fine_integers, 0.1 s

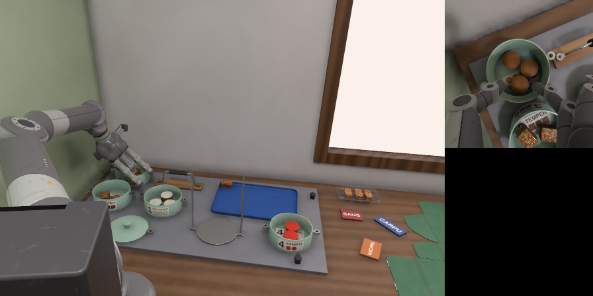R 867 77 81, 31 -26 -91, -65 -76 0, 51, tips 0 -38 176, 30 120 161, 0 36 178, -30 119 162. Base. Camera -344 -183 777, 89 -9 -45, -9 -100 1
86654,7737,8094,27582,-10209,5815,5103,0,-3804,17633,3034,12033,16087,0,3629,17843,-3034,11861,16230,0,0,0

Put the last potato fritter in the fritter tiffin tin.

86201,4628,10480,27892,-9779,5689,5436,0,-3904,17633,3034,12364,15761,0,3729,17843,-3034,12203,15896,0,0,-1
